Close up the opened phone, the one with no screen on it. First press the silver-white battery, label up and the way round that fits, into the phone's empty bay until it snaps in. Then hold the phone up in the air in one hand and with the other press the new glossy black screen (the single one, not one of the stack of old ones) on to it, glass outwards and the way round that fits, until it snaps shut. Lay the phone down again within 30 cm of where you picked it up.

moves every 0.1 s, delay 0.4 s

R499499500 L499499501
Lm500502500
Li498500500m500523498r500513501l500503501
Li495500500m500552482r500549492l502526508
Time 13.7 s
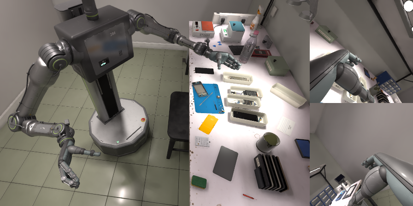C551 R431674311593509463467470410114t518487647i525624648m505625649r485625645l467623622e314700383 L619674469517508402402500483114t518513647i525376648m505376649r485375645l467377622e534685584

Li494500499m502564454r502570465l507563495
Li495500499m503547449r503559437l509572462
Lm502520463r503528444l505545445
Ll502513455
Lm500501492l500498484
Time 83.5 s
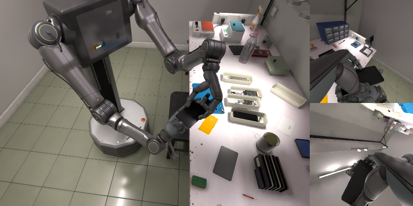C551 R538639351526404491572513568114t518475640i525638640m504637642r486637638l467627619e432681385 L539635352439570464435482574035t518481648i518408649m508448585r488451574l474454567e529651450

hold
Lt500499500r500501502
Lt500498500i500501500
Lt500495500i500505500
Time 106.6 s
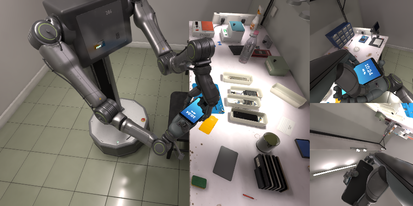C551 R542638353520402499573514566114t518467636i525644635m505644636r485645632l466639610e438675383 L539641352468594490432485572037t519483648i518409648m508446575r488449567l474450561e518643437

Rt500506503i500495504m500495504r500494504l500494505
Rt500508505i500492507m500492507r500491506l500491507
Rt500509506i500490508m500490508r500490507l500495504
Rt500504503i500498501m500489507r500490507l500495503
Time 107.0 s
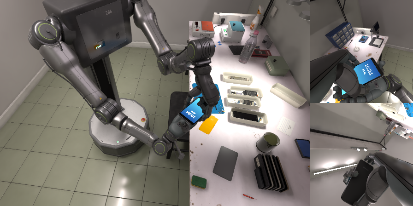C551 R542638353519402498574513566114t518467636i525643635m505644636r485645632l466639611e438675383 L539641352468594490432485572037t519483648i518409648m508446575r488449567l474450561e518643437

Rt500511503i500493501m500498498r500499500l500501500
Rt500527507i500487503m500496497r500496501
Rt501540509i500481505m500493498r500497501
Ri500479507m501490502r501494502
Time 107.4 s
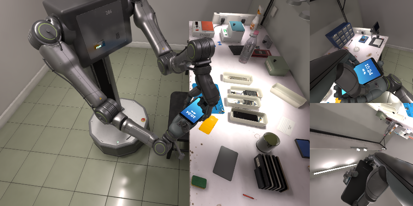C551 R542638353519402499574513566114t518471639i525638641m505637643r485636639l466630617e438675383 L539640352468594490432485572037t519483648i518410648m508446575r488449567l474450561e518642437

Rt500538508i499476508m501487504r501492502l500498502
Rr501492503
Rr500493502
Rr500494502
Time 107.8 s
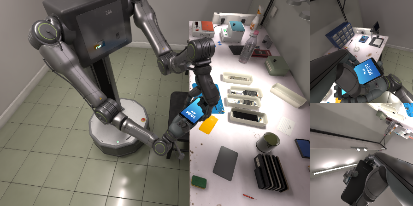C551 R542638353519402499574513566114t518476640i525638639m504638640r485637638l466631617e438675383 L539641353468594490432485572037t519483648i518409648m508446575r488449567l474450561e518643437

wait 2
Lt500491499i501509499
Lt500501500i500501500
L500499501i500499500
hold
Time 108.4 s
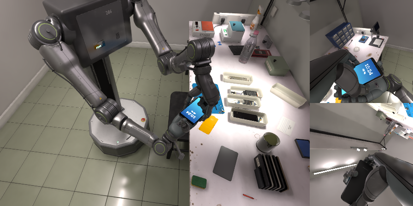C551 R542638353519402498574513566114t518476640i525638640m505637642r485637638l467628619e438675383 L539641352468594490432485572037t519483648i518409648m508446575r488449567l474450561e518643437

Lt500499500
Rt498537507i500476507r501494502 Lt501500500i500499500
Lt500504500i500495500m500500501r500500501l500500501
Lt500508500i500490501m500501506r500502505l500500503
Lt499512500i500487501m500502509r500501505l501502506
Lt499507500i500492500m500502509r500504505l502504505
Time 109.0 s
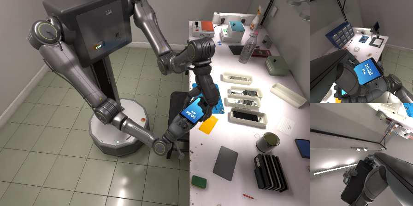C551 R542638353519402498574513566114t519476640i525638640m505637642r485637638l467628619e438675383 L539641352468594490432485572041t519486648i518407648m508446575r488449567l474450561e518643437

Lt499502500i500497500m500500507r500503505l501502505
Lm500500504r500502504l500501505
Lm500500503l500500503
Lr500500502l500500502
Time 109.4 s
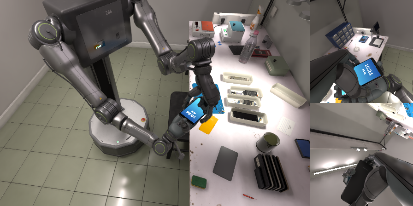C551 R542638353519402499574513566114t518476640i525638640m505638642r486637638l467628619e438675383 L539641352468594490432485572057t518496648i518394649m508448583r488451572l474452566e518642437

Lr500499502
L500499500
hold
Rt497536508i499475508
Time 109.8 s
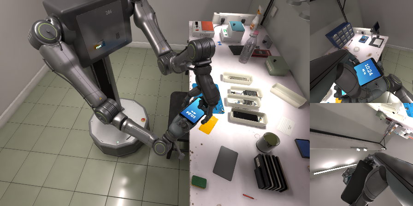C551 R542638353519402499574513566114t518476640i525638640m505638642r486637638l467628619e438675383 L539641352468594490432485572056t518495648i518394649m508448588r488453577l474453570e518642437

hold
hold
hold
Rt500537508
hold
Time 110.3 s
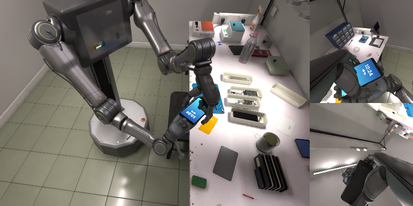C551 R542638353519402499574513566114t517476640i525638640m505638642r486637638l467628619e438675383 L540641352468594490432485572056t518495648i518394649m508448588r488452578l474453571e518642437

hold
L499495502496500501500
Rt501538508 L499491503491500502500
L500486504485500504500
L499483504482500506500
L495483500483500506500
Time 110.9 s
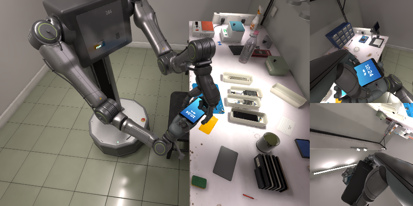C551 R542638353519402499574513566114t516475640i525637641m505637642r486637638l467628619e438675383 L540640352468594489432486572056t518495648i518394649m508448588r488452578l474453571e518642437

L489485494487500505500
L482489487492500503500
Rt501538508 L477492482
L477494483
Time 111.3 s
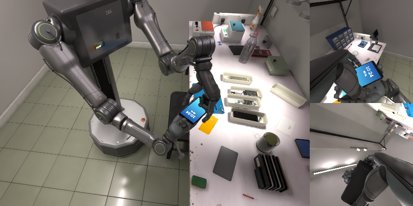C551 R542638353519402499574513566114t517475640i525637641m505637642r486637638l467628619e438675383 L539636352464590474433494574056t518495648i518394649m508448588r488452578l474453571e520647442

L479495487
L485497495
L489498501
L493498504
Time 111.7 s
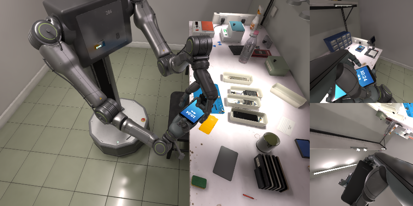C551 R542638353519402499574513566114t518475640i525637641m505637642r486637638l467628619e438675383 L533633346461587468433497574056t518495648i518394649m508448588r488452578l474453571e517647440

L495498505
L496499504
hold
hold
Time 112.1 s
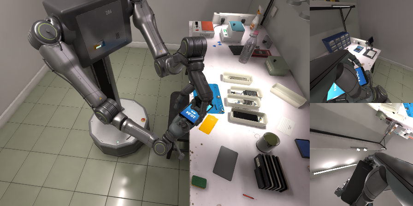C551 R542638353519402499574513566114t518475640i525637641m505637642r486637638l467628619e439675383 L530632346462587468433497574056t518495648i518393649m508448588r488452578l474453571e513647438

L499499502
hold
hold
L501500500
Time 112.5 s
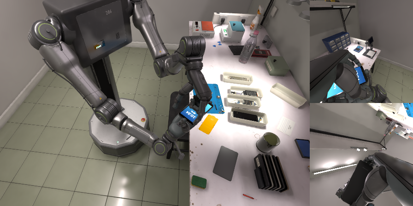C551 R542638353519402498574513566114t518475640i525638641m505637642r486637638l467628619e438675383 L529632346461587468433497574056t518495648i518393649m508448588r488452578l474453571e513648438

L503501499i499501500
L504502498
L503503499i499501500
L501502501
L498502503
L496501505
L495500505
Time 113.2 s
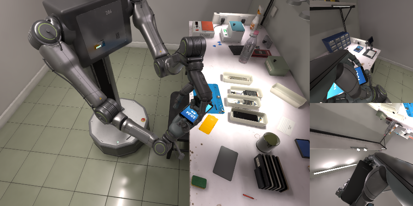C551 R542638353519402498574513566114t518475640i525638641m505637642r486637638l467628619e439675383 L530633345461587468433497574055t518495648i518395649m508448588r488452578l474453571e513648438

hold
Li500501500
Li500502500
Li500503500
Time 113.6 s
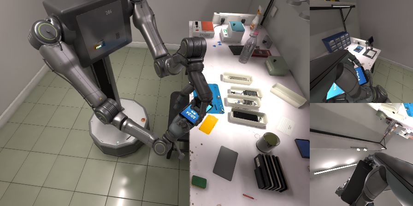C551 R542638353519402498574513566114t518475640i525638640m505637642r485637638l467628619e439675383 L530634346462587468433497574056t518495648i518393649m508448588r488452578l474453571e513649438

hold
Li500504500
L499500502
L502500501
L506500500t500499500i499506501
L512501503501500500500
L518502508502500499500
L524503515504500498500
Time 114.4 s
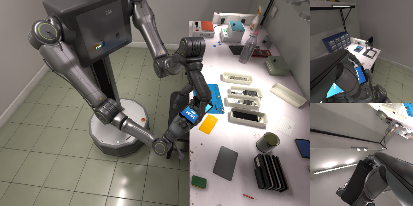C551 R542638353519402498574513566114t518475640i525638641m505637642r485637638l467628619e438675383 L529633346462587468433498574056t518495648i518393649m508448588r488452578l474453571e513649438

L527503521504500497500
L524503522504500497500
L520504520i500499500
L514505515502500498500i500497499
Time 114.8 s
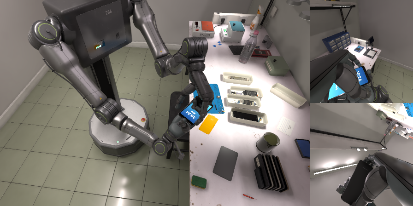C551 R542638353519402498574513566114t518475640i525638641m505637642r486637638l467628619e439675383 L534634348462587470433497574054t518494648i517397650m508448588r488452578l474453571e516648440

L510505511
hold
R499498501 Li501499500
hold
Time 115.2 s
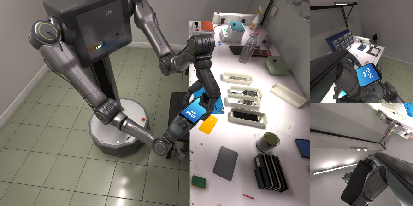C551 R542638353519402499574513566114t518475640i525638641m505637642r486637638l467628619e438675383 L541636353464589472433496574053t518494648i517398650m508448588r488452578l474453571e522649443

L500499502
hold
hold
Lt500497500i500504500
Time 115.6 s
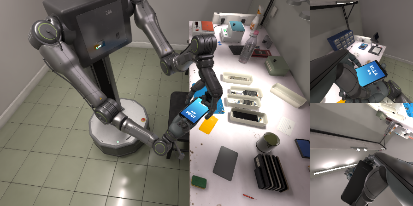C551 R542638353519402499574513566114t518475640i525638641m505637642r486637638l467628619e439675382 L543637355465590473433496574054t518494648i518395649m508448588r488452578l474453571e522649444

Rt501538508i499475507m500488502r500495501 L499498500t500493500i500508500m500500498r500500499l501500499
Lt500497500i499504500m499500500r500500501l501500500
Lt500495500i500504500m500500501
Rt500538508r500497501 Lt500499500i500502500m500500501r500500501
Lt501492500i501509500m500500499r500500498l500500499
Lt501485499i501516499m500500496r500500496l500500497
Lt501480498i501520498
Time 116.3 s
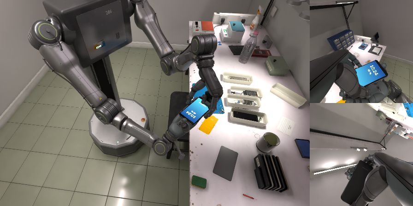C551 R542638353519402499574513566114t519475640i525637641m504637642r485637637l467628619e439675382 L543637355465590473433496574047t518490648i518400649m507448587r488452578l475453570e523649444

Lm500500496r500500496l501500497
Lt501479498i502521498m500500496r500500497l501499497
L500498502m500500496r500500497
L500497502m500500496r500499497l500499497
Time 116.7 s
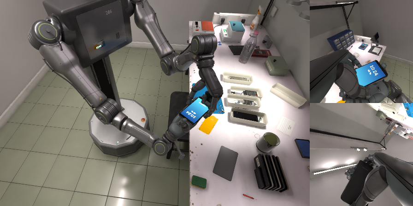C551 R542638353519402499574513566114t519475640i525637641m504637642r485637637l467628619e439675382 L543637355465590473433496574044t518488648i518402649m507448585r488452576l475453568e523649444

Rt499538508m501488502r501496501 L500496502m500500496r500499497l500500497
L499494501
Lm500500497r500499497l500499497
hold
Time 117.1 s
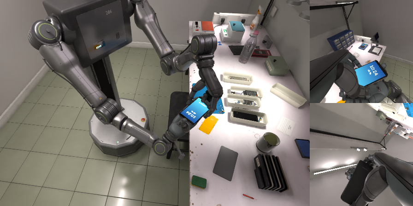C551 R542638353519402499574513566114t518475640i525638641m504637642r485637637l467628619e439675383 L543637355465590473433496574044t518487648i518402649m507448580r489452572l475452565e523649444

Lm500499498r499499498
hold
L500497502m500498499r499498499l500499499
hold
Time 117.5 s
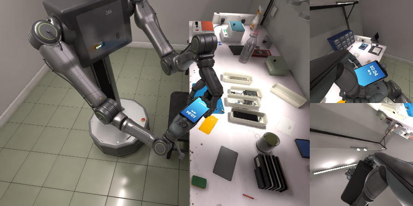C551 R542637353519402498574513566114t518475640i525637641m505637642r486637637l467628619e439675383 L543636355465590473433496574044t517487648i518402649m507448576r489451568l474451561e523648444

Rt501531508i499482506m500491502r500497501l500501499
Rt500509504i500494503m500497501r500499500l500501500
Rt500499500i500501500m500501500r500501500
Rt499500499i500500499m500501499r500501499
Rt500500499i500500499r500501499l500502499
Rt501499499i500500499m500500499r500501499l500502499
Rt498497498i500502498m500502497r500503497l500503498
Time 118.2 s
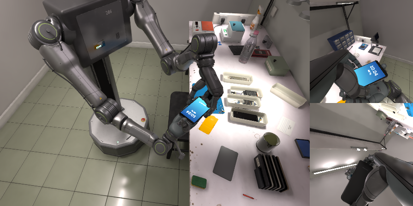C551 R542637353519402498574513566114t518474640i525639640m505638642r486638637l467627619e439675383 L543636355465590473433496574045t517487648i518402649m507446575r488449567l474450560e523648444

Rt496492496i500506495m500506494r500507494l500506495 L499498501
Rt499490492i500508493m500509492r500509493l500509492 Lt503479498r500499499
Rt502490491i500510491m500510491r500509493l498513487
Rt503491492i500510491m500510491r500508492l496516484
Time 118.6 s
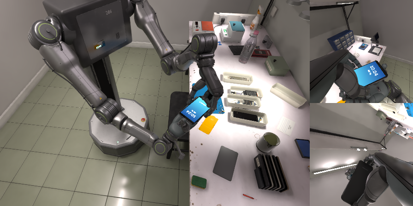C551 R542638353519402498574513566114t518473639i525640639m505640640r485640636l467630618e439675383 L543636355465590473433496574045t517487648i518402649m507446575r488449567l474450560e523648444

Rt502494494r500507493
Rt500496496
Rl499503496
hold
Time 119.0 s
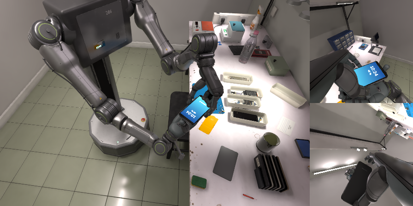C551 R542638353519402499574513566114t517460629i525651629m505651629r485651626l466641608e439675382 L543636355465590473433496574045t518487648i518402649m507446575r488449566l474450560e523648444

hold
hold
hold
hold
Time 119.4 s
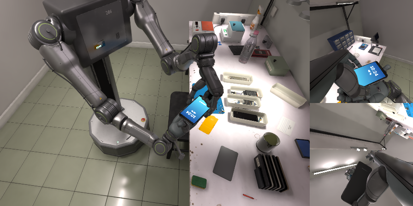C551 R542638353519402499574513566114t518456625i525655626m505655626r485655622l463649599e439675382 L543636355465590473433496574045t518487648i518402649m507446575r488449566l474450560e523648444

hold
hold
hold
hold
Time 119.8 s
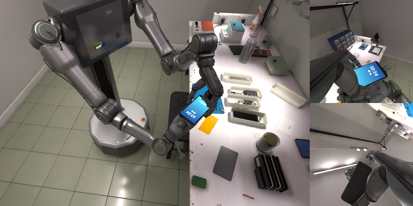C551 R542638353519402499574513566114t518456625i525655626m505655626r485655622l463648600e439675382 L543636355465590473433496574045t518487648i518402649m507446575r488449566l474450560e523648444

R498501501 L499497501
R498505501 L500495501
R497510501 L500492502
R497515501 L502490503
R497518501 L506489507
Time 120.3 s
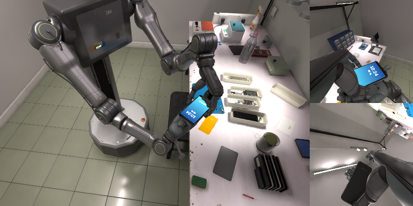C551 R542638353519402499574513566114t518456625i525655626m505655626r485655622l463648600e439675382 L543636355465590473433496574045t518487648i518402649m507446575r488449566l474450560e523648444

R497519501 L513489513
R497517501 L523491522
R497513501 L532494532
R498508501 L540497541
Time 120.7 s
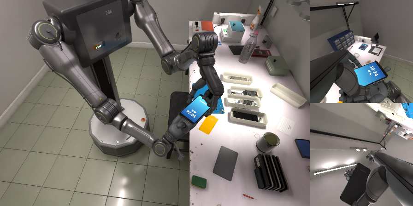C551 R542642353519402499574513566114t517456625i525655626m505655626r485655622l463648600e439675382 L544634355465590473433496574045t518487648i518402649m507446575r488449566l474450560e525647444

L544499549500499500500
R499500502 L542501555501498500500
L536503561501497499500
L528506565502495498500
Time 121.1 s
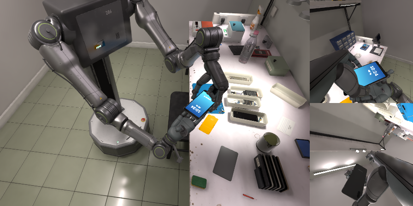C551 R541647353519402498574513566114t517456625i525655626m505655626r485655622l463648600e440674382 L552632363465590473433496574045t518487648i518402649m507446575r488449566l474450560e533646450

L522508568502494498500
L517512570503493498500
L515515570503493498500
L514518570503493498500
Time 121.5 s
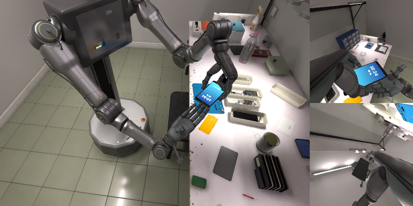C551 R541648353519402499574513566114t517456625i525655626m505655626r485655622l463648600e440673381 L565633381467590473430496572045t518487648i518402649m507446575r488449566l474450560e545649465

L514520570503493497500
L513523569504493497500
L513525568504493498500
L513527567503493498500
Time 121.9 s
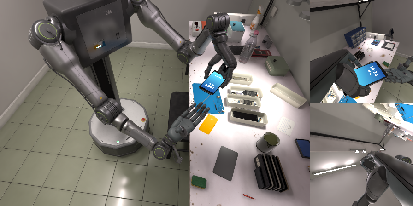C551 R541648353519402499574513566114t517456625i525655626m505655626r485655622l463648600e440673381 L571638402472592472425497566045t518487648i518402649m507446575r488449566l474450560e551655484

L513528566503493498500
L512530566503494498500
L512532565503494498500
L511534564503494497500
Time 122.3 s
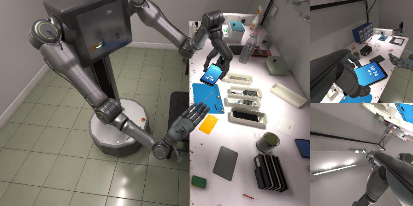C551 R541648353519402499574513566114t517456625i525655626m505655626r485655622l463648600e440673381 L576645423476593473420497560045t518487648i518402649m507446575r488449566l474450560e555660507

L511535562503493498500
L511537561503493498500
L511538561503493498500
L511540560502494498500
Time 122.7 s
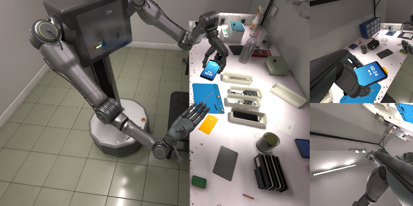C551 R541648353519402499574514566114t517456625i525655626m505655626r485655622l463648600e440673381 L580654441480595474416497555045t518487648i518402649m507446575r488449566l474450560e554661534

L511541560502494497500
L511542559502494497500
L511543558503494497500
L511544557503494497500
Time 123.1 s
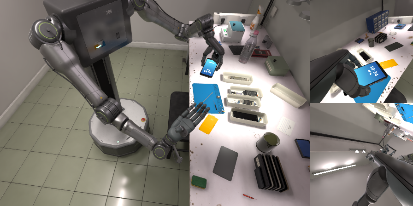C551 R541648353519402499574514566114t517456625i525655626m505655626r485655622l463648600e440673381 L584666460484596476412498548045t518487648i518402649m507446575r488449566l474450560e548659560

L510545556502494498500t501479498
L510546555502494498500
L510547555502494498500
L510548554502494497500
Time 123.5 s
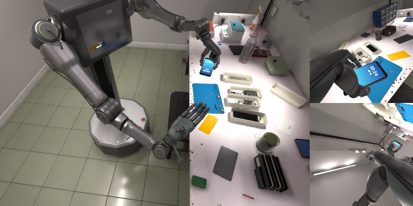C551 R541648353519402499574514566114t517456625i525655626m505655626r485655622l463648600e440673381 L588680478488597477409499543045t518487648i518402649m507446575r488449566l474450560e539654580

L510549552502494497500
L508548548502495497500
L507546542502495498500
L505541533502496498500
